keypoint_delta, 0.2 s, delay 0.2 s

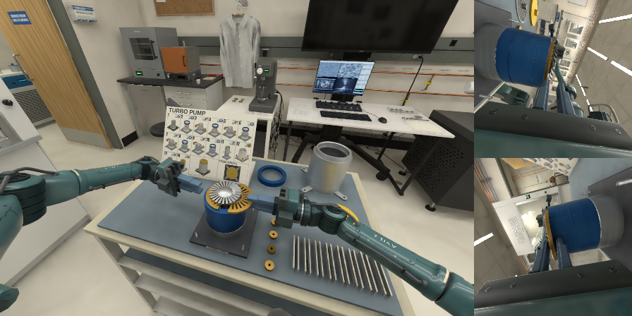R 41 390 354, -96 0 28, 0 100 1, 15. L -117 372 391, 91 1 -41, 0 -100 -1, 15. Base. Head 11 34. Camera 548, 0 57 82, 100 0 0

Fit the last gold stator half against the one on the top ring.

R517500495499500500499500500 L500500500500500500500500500 B500500500
